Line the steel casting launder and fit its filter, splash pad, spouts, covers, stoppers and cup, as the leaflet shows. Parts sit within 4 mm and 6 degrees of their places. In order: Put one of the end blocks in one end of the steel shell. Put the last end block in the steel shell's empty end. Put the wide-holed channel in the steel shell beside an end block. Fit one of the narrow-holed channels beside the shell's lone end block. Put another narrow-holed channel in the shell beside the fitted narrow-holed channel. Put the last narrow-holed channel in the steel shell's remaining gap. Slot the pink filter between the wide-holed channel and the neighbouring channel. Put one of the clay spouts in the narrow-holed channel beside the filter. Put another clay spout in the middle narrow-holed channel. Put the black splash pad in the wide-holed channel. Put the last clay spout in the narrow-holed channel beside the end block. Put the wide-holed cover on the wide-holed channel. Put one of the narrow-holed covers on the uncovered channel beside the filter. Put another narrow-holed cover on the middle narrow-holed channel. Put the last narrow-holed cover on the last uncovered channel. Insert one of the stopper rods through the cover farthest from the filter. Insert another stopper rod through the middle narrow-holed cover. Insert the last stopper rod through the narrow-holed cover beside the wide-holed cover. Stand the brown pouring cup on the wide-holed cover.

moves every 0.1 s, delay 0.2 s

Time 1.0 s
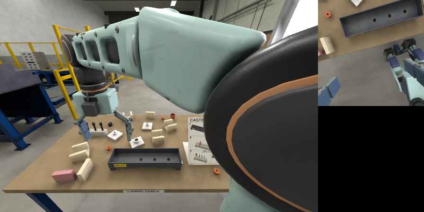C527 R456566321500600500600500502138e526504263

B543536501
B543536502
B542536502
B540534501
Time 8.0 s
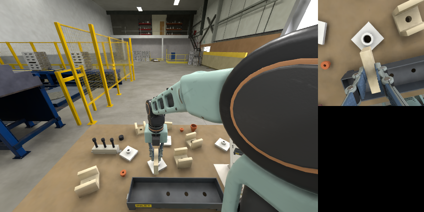C527 R497614339499600500600501503021e530504267

R555494497
R556494493500501499500
R554494489
R553494485
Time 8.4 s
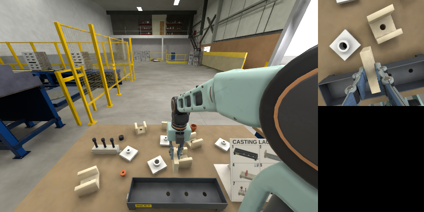C527 R521611340499600500600501503021e535503262

R551494481
R550494477
R548495474e510501478
R547500471e510502479
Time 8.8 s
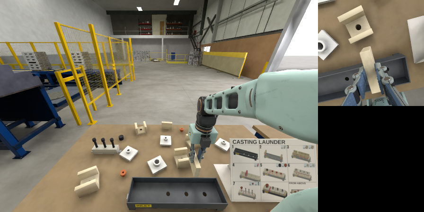C527 R545609334499600500600501502021e539503254

R543505470
R531513473
R519518479499501499500
R509518489
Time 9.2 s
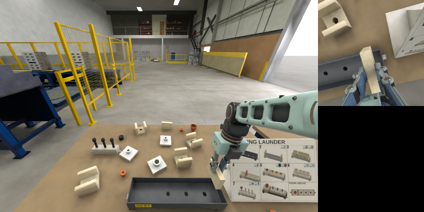C527 R567610320499600500600501502021e543503245

R503514496
R500508498
hold
hold
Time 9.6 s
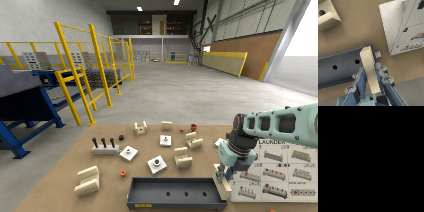C527 R570617316500600499600500501021e543503245

hold
hold
R500501500
R500504499
R500505499501500500500
